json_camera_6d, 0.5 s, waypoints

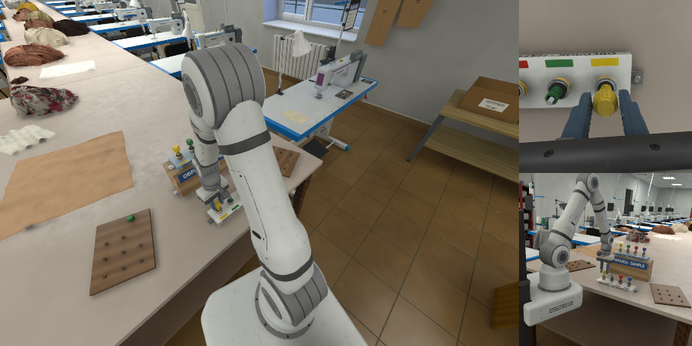R -170 125 777, 0 69 73, -66 54 -51, 30. Base. Camera 730, 0 -69 -73
{"arm": {"position": [-0.170, 0.125, 0.777], "rotation": [0.747, 0.484, -0.456, -0.665, 0.542, -0.514], "gripper": 0.030}, "base": [0.000, 0.000, 0.000]}

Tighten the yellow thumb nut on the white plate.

{"arm": {"position": [-0.170, 0.125, 0.777], "rotation": [0.932, -0.264, 0.248, 0.362, 0.677, -0.641], "gripper": 0.030}, "base": [0.000, 0.000, 0.000]}
